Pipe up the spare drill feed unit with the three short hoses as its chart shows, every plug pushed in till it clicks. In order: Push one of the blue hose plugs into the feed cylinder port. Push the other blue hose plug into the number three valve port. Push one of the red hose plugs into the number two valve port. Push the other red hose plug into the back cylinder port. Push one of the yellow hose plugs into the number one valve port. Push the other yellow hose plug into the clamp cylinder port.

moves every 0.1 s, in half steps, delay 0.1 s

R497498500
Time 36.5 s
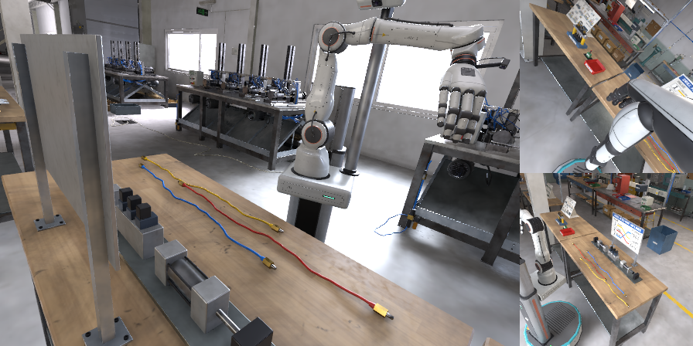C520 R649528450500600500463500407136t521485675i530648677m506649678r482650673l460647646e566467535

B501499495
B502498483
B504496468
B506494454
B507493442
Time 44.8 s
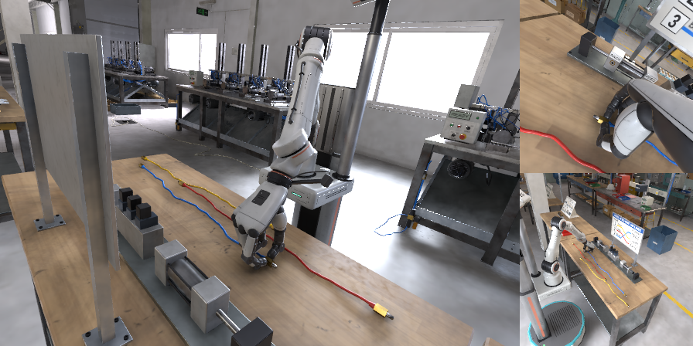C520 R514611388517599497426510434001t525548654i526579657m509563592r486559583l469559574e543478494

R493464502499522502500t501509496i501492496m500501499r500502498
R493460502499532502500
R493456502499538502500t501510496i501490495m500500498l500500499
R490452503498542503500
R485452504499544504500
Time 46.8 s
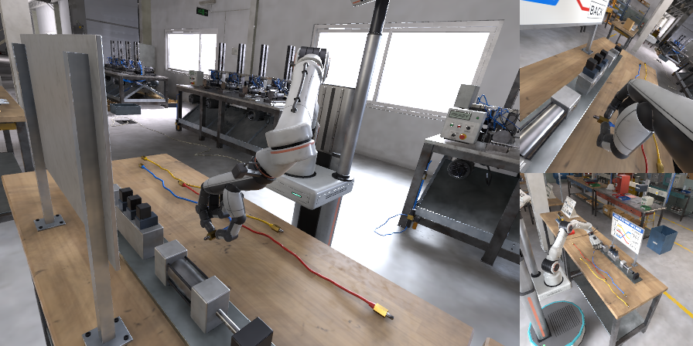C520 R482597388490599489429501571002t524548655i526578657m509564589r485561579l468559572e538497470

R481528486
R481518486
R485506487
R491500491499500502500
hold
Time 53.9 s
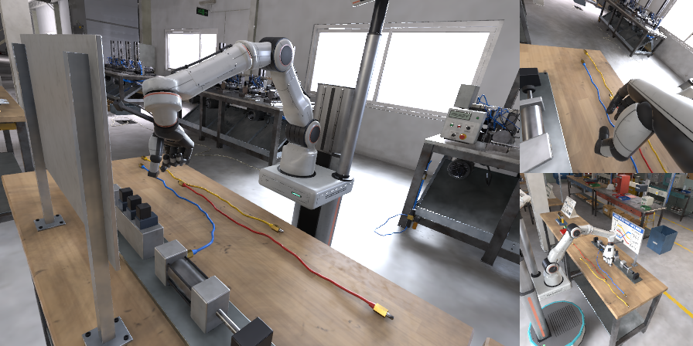C520 R426588461484599496515507599019t524538654i524595657m509562605r486557594l469555585e509489496

R440500605500534500500
R440502605500534500500
R440502602499532502500
R441502601499532502500
R442500604499534502500
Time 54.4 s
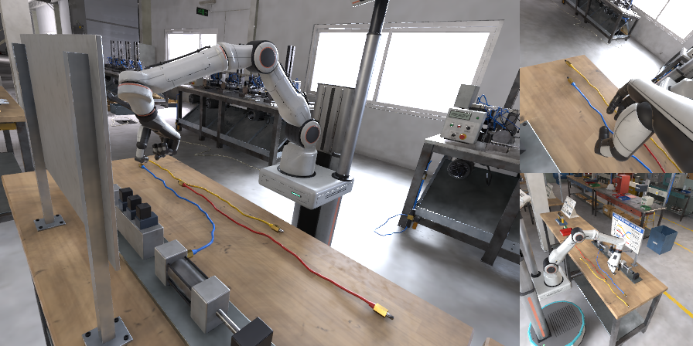C520 R411589486483599499543509590019t524538654i524595657m509562605r486557594l469555585e500492503

R442500604499534502500
R440502605499532502500
R441504601499532502500
R442510599499532502500
R451528583500526503500
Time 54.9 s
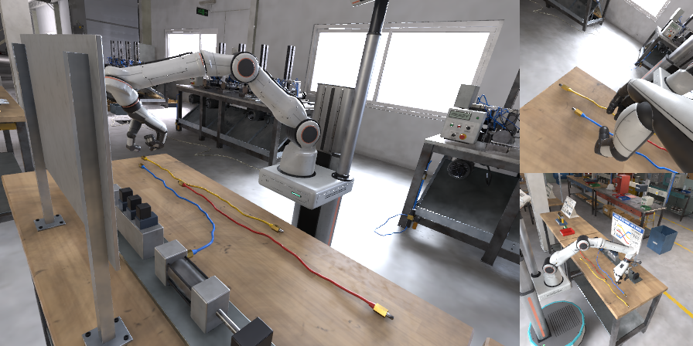C520 R393590518484599502571510570019t524538654i524595657m509562605r486557594l469555585e482505516

R464546563500518503500
R478554536500508503500
R491554516
R500544500
R504532498
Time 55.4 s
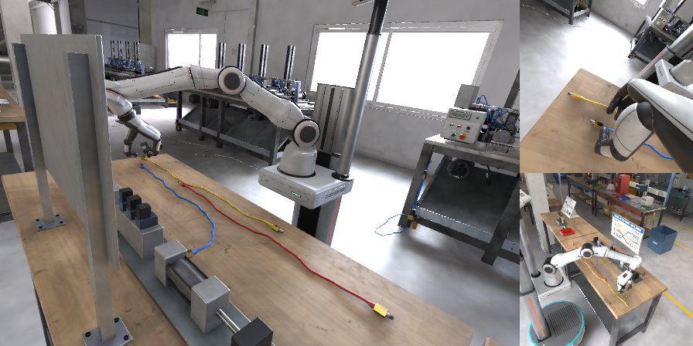C520 R387603528483599504577510563019t524538654i524595657m509562605r486557594l469555585e476514519

R504516498
R503504500500500500500
hold
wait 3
R504496498
R507496498
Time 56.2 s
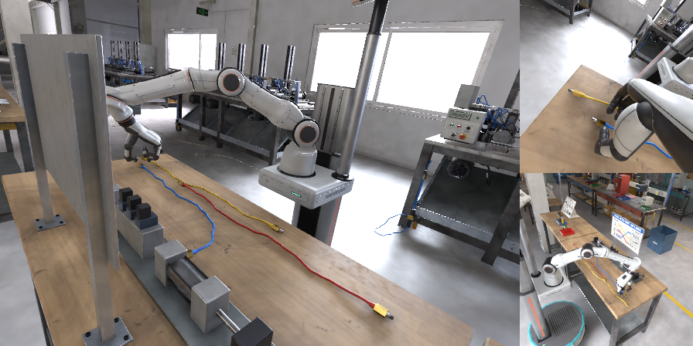C520 R388606528483599504577510563019t524538654i524595657m509562605r486557594l469555585e475515519

hold
R503498500
hold
hold
R502510501500496500500t501504501i501495500
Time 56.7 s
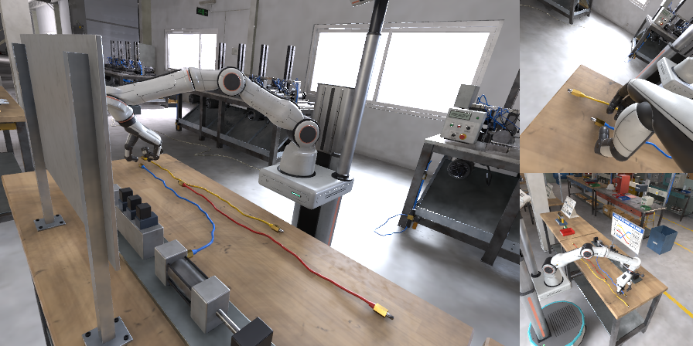C520 R388606527483599504577510563019t524538654i524595657m509562605r486557594l469555585e475514519

R502522501500494500500
R502526501500496500500t501504500i501495500
R502522501502496501500i500495500
R503516502t500502500i500495500
R503512500t500502500i501495500
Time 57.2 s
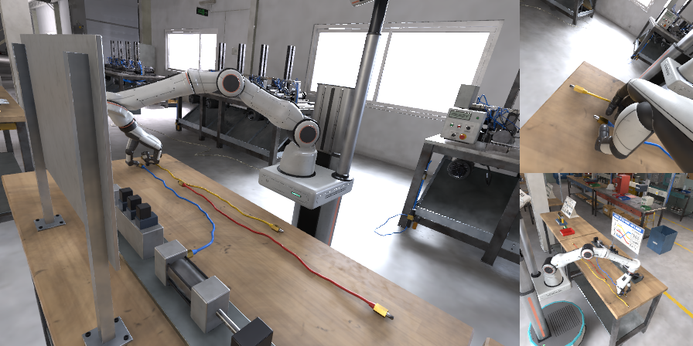C520 R388612527483599504574510566012t525543655i525589657m509562605r486557594l469555585e475516519

Rt500503500i501494500
Rt500504500i501495500
Rt499504500i500495500
Rt499504500i500495500
Rt500501499i500498499r500500499l501500499
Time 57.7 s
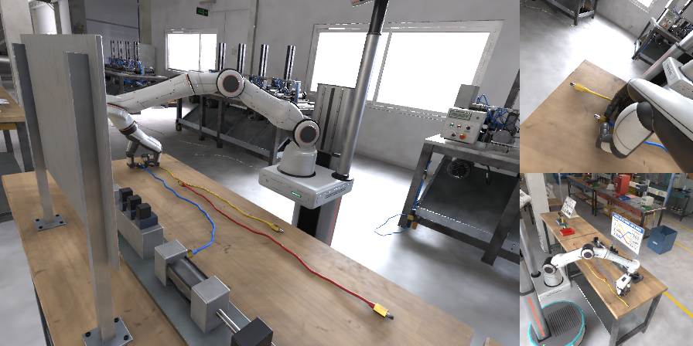C520 R388613527483598504574510566004t524547655i526581657m509562605r486557594l469555585e475516518

Rt501504497i501495497m500500497r500501496l501501497
Rt502507496i502492495m500499495r500500496l501501496
Rt501508497r500500496l501501496
Rt501509497i501491496m500500495r500500496l501501496
Rm500500495r500500496
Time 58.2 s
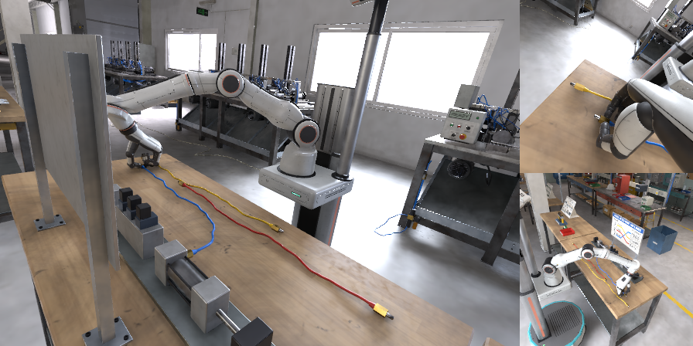C520 R388613527483598504574510566002t525547654i526580656m509561601r486557590l470557581e475516518

Rt501509497r500501496l500501497
Rm500500496r500501496l500500497
Rm500500496r500501496l500501497
Rt501506498i501495498m500501496r500501496l500501497
R503498500t501504499i501497499m500502499r499502498l500500499
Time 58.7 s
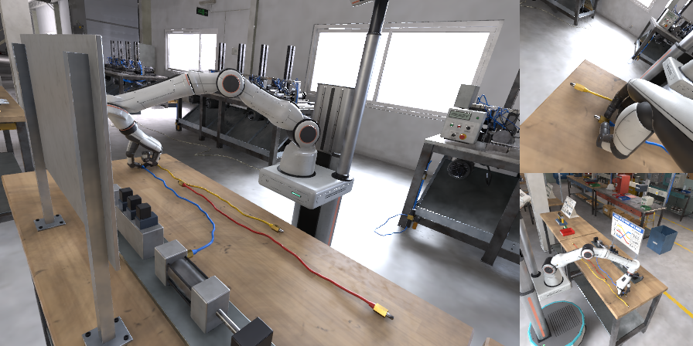C520 R388613527483598504574510566001t524548654i526579656m509561594r486558584l470558576e475516518

R505488496m500501502r499501502l500499502
R508474489m500500504r500500503l501499503
R513456482500498500500t500505498i500496498r500499503l501499503
R515444476500492500500i500495498
R519430467500480500500t500506498i501494498
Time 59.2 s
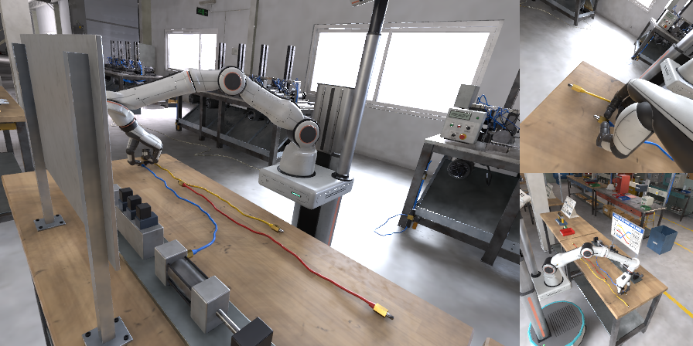C520 R389607524483598504573510568001t525548655i526579657m510562595r486559585l470557577e478511517

R529426454501468498500m500500499r500501499l500501499
R540432438502460497500t501507497i502493497r500501498l500501498
R549448427504458498500t501508497i501492496m500501498
R556468417504458498500t501509496i501491495m500501498r500501498l501500498
R559486412504458498500
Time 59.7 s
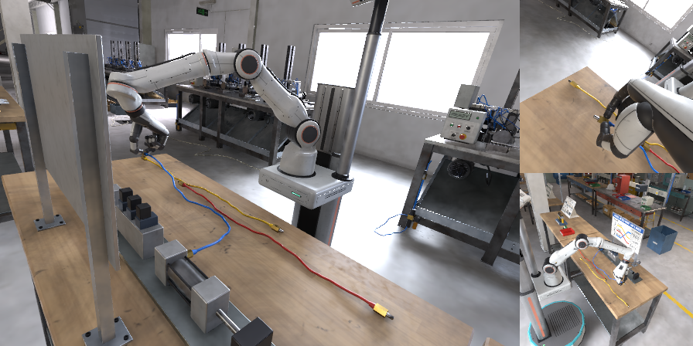C520 R397591511483599500550509586001t525549655i527579657m510563594r486559584l469558576e490497513

R559496412504458498500t501510496i502490495m500500497r500501497l500501498
R559498412501458498500
R561498413501460498500
R561498413501458498500m500501498r499501498l500501499
R559498412501458498500
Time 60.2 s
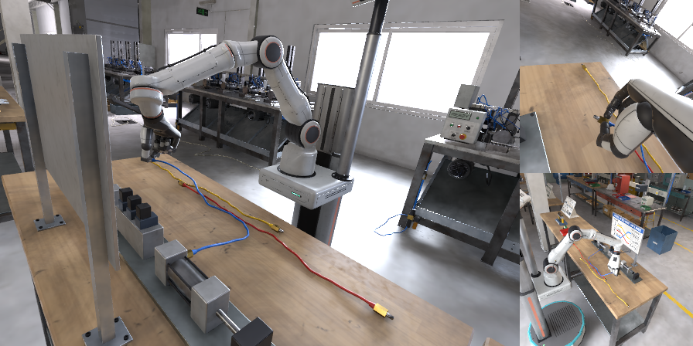C520 R414590484485599496509505599001t525549655i526579658m510563591r486560581l469559573e508485505

R559498412503458500500
R559500412503458500500
R559500412500458500500
R558500414500458500500
R558498414500458500500
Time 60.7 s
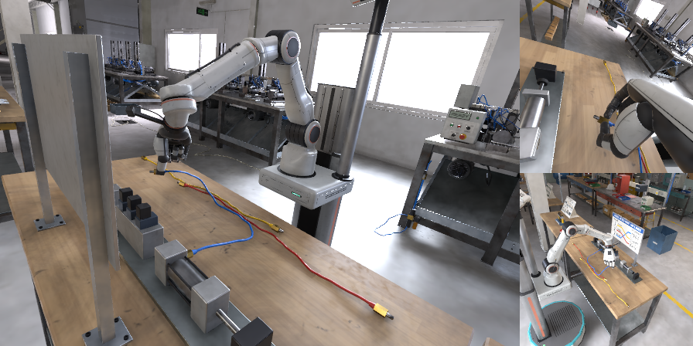C520 R428590461487599494473502596002t525549655i526579658m510564589r485561580l468560573e518482501

R557498413500458500500
R557500413500458500500
R550506415500462500500
R540516425500468500500
R519534440499480502500
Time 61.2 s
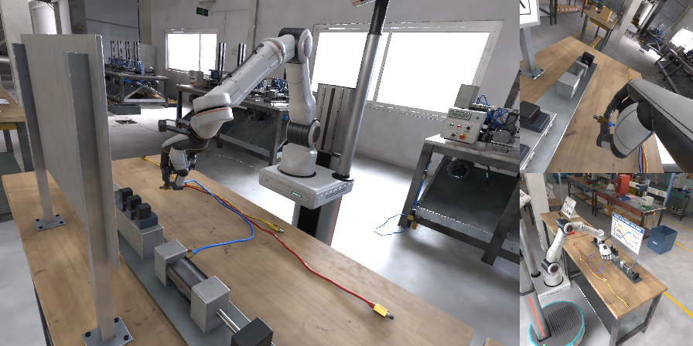C520 R444591437489599491438500579002t525549655i526579658m510564589r485561580l468560573e527481496

R499546457497494500500
R486544472
R480534480
R479520485
R481508489
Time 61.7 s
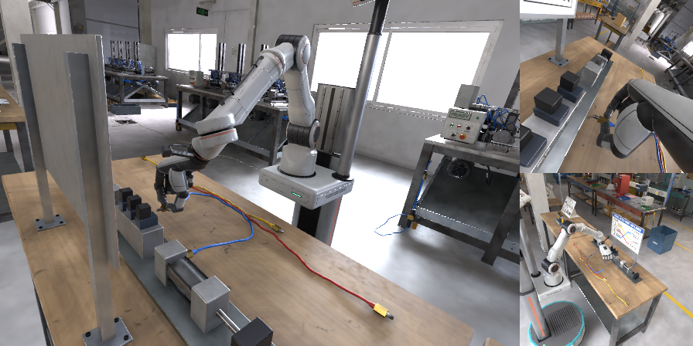C520 R444602424490599491432500573002t525549655i526579658m510564589r485561580l468560573e524487487

R489500495
hold
hold
hold
hold
